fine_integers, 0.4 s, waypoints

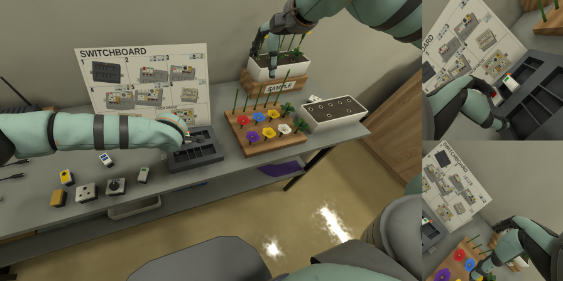R 487 -278 326, 0 0 -100, 100 0 0, 81, tips 13 -10 103, 18 89 104, 3 90 105. L 497 -32 66, 0 0 -100, -100 0 0, 58, tips 12 -4 105, 17 -75 105, 3 -75 105. Base. Camera 138 -26 553, 56 -21 -80, -30 -95 4
48654,-27820,32581,-22189,-22197,7,8060,1263,-1035,10330,1782,8898,10428,340,8962,10529,49701,-3210,6614,-22230,22162,2,5823,1239,-383,10473,1727,-7454,10526,313,-7479,10519,0,0,0

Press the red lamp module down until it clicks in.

48613,-27821,32610,-22192,-22196,-2,8060,1258,-1031,10331,1784,8896,10429,337,8960,10529,49276,-3281,4978,-22229,22208,22,5885,1244,-364,10471,1722,-7478,10524,318,-7503,10521,15,21,3
